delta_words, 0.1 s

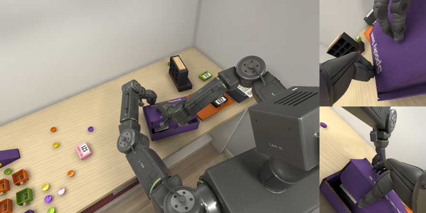R 0 748 525, -8 99 14, -50 -16 85, 81, tips 12 -12 103, 18 84 105, 3 84 105, -10 84 102, -23 83 88. L -59 806 645, 0 100 0, -84 0 -54, 0, tips 11 -44 101, 18 -41 105, 2 -42 105, -10 -42 102, -23 -44 92. Base. Camera 865, -1 79 62, 100 2 0

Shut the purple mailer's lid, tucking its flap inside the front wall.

R right 1 down 19 tipaway 2 tipleft 1 close 15t499520504i501499501m500500500r500499500l499501500 L right 1 down 1 near 2 tipaway 0t508469476i497523487m502512493l500500500 B500500500
